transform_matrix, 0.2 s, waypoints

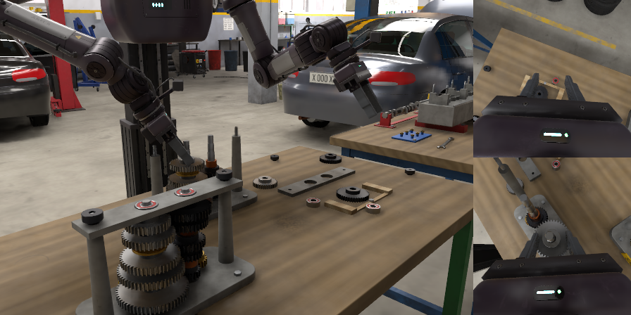R 389 -96 148, 18 54 -82, 95 -31 0, 53. L 593 302 245, 50 27 -82, 47 -88 0, 53. Base. Camera 1292 -512 439, -82 50 -29, 53 85 -1
right matrix: 0.252 0.951 0.179 0.389 0.783 -0.309 0.539 -0.096 0.568 0.004 -0.823 0.148; gripper: 0.053
left matrix: 0.726 0.474 0.498 0.593 0.391 -0.881 0.268 0.302 0.566 0.000 -0.825 0.245; gripper: 0.053
base: 0.000 0.000 0.000

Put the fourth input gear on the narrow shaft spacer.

right matrix: 0.252 0.951 0.181 0.388 0.783 -0.310 0.539 -0.099 0.568 0.006 -0.823 0.164
left matrix: 0.726 0.474 0.498 0.593 0.391 -0.880 0.268 0.302 0.565 0.000 -0.825 0.245
